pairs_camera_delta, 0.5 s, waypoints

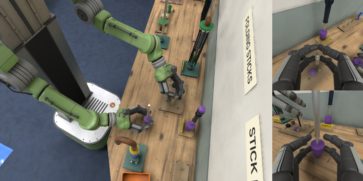R 53 126 830, 95 2 32, 15 86 -50, 29, tips 18 -23 147, 18 22 147, -18 23 146, -18 -23 147. L 178 19 820, 50 84 22, -78 54 -30, 0, tips 18 6 144, 18 -5 143, -18 -12 146, -18 12 146. Base. Camera 832, -2 -50 -87

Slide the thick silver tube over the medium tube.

R: position x=+0 y=+1 z=+1 grip=+1 thumb thumb_x=+0 thumb_y=+0 thumb_z=+0 index index_x=+0 index_y=+0 index_z=+0 middle middle_x=+0 middle_y=-9 middle_z=-3 ring ring_x=+0 ring_y=+9 ring_z=-3 | L: position x=-18 y=-13 z=-50 rotation rx=+0.1 ry=+1.9 rz=+3.4 grip=+8 thumb thumb_x=+0 thumb_y=+5 thumb_z=+2 index index_x=+0 index_y=-7 index_z=+4 middle middle_x=+0 middle_y=+1 middle_z=+1 ring ring_x=+0 ring_y=-1 ring_z=+1
